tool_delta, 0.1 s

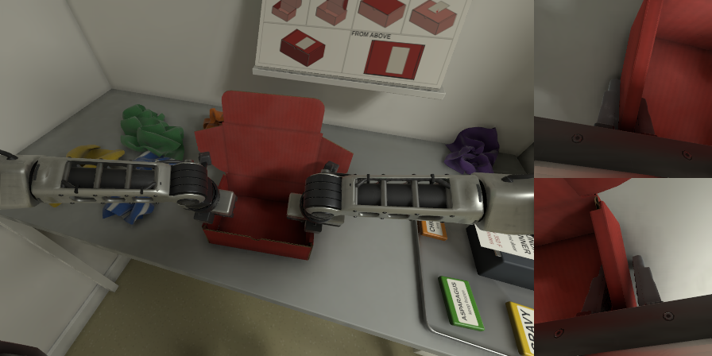R 105 499 308, 6 93 36, 98 1 -18, 24. L -119 500 331, 7 93 35, 98 0 -19, 9. Base. Head 9 49. Camera 1359, 0 75 66, 100 0 0

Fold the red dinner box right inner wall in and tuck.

R495501516500501500500 L494499512499502502496 B500500500 E500500
